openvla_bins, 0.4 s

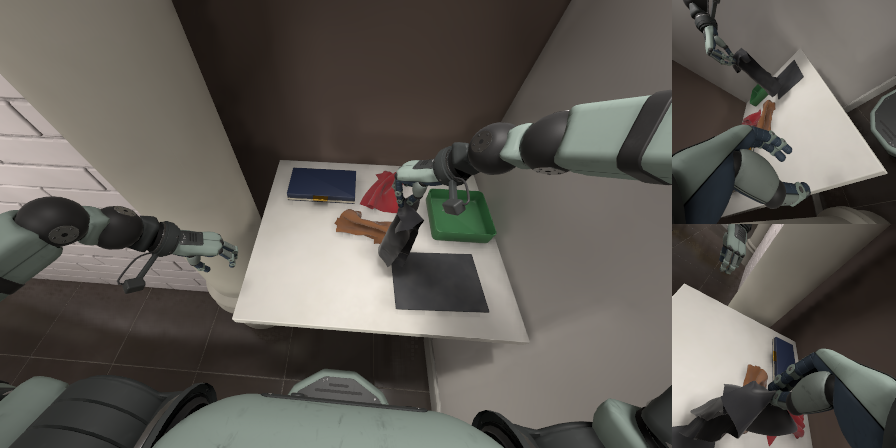R 142 -46 532, -1 58 81, -76 -53 37, 0, tips 10 32 105, 20 41 105, 5 45 106, -9 36 47. L -261 91 571, 0 58 82, -94 27 -19, 40, tips 13 -13 105, 20 -65 106, 5 -65 105, -8 -34 56. Base. Head 5 54. Camera 671, 0 -58 -81

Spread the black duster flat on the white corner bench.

115 141 126 128 116 112 0 128 128 128 128 128 128 128 128 128 128 128 128 128 128 128 128 128 128 125 128 128 128 128 128 128 128 128 128 128 128 128 128 128 128 128 128
